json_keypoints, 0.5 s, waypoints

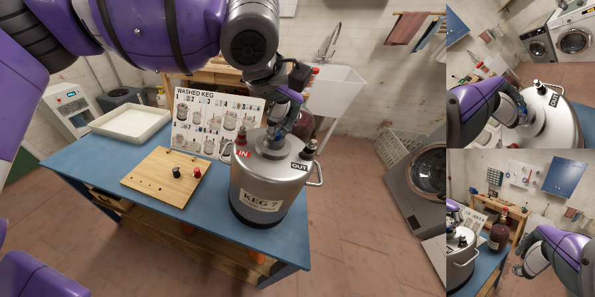R 436 -313 392, 17 32 -93, 97 10 21, 20, tips 15 29 125, 24 64 125, 6 64 125, -10 40 66. L 482 -2 313, 0 1 -100, -81 58 1, 13, tips 14 -35 124, 24 -62 125, 6 -64 125, -10 -41 58. Base. Head 18 43. Camera 176 27 524, 70 23 -68, 32 -95 0
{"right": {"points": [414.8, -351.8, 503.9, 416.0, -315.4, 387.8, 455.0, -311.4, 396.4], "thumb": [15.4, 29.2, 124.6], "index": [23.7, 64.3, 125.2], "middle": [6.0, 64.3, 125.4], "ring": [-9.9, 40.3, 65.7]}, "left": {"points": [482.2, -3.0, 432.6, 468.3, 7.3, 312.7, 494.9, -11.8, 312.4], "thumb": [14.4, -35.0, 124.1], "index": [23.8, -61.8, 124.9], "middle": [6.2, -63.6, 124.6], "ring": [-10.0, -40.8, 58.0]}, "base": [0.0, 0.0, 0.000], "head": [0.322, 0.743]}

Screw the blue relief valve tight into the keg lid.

{"right": {"points": [414.7, -352.6, 503.7, 416.0, -316.2, 387.6, 454.8, -312.3, 396.2], "thumb": [15.4, 29.0, 124.6], "index": [23.5, 64.7, 125.5], "middle": [6.0, 64.2, 125.4], "ring": [-9.9, 40.3, 65.8]}, "left": {"points": [482.8, -2.6, 433.5, 482.8, 7.0, 313.5, 483.3, -13.0, 313.5], "thumb": [15.8, -45.6, 120.5], "index": [22.8, -57.4, 123.4], "middle": [6.3, -59.2, 123.0], "ring": [-10.0, -42.0, 55.7]}, "base": [-0.2, -0.2, 0.000]}
